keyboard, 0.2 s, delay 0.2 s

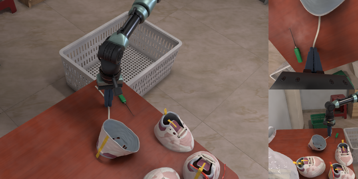R -4 891 725, 0 100 0, -97 0 -25, 1. Camera 903, 7 74 67, 99 -10 0

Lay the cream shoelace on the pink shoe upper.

> r37 s1 k1 q2 j2 x1
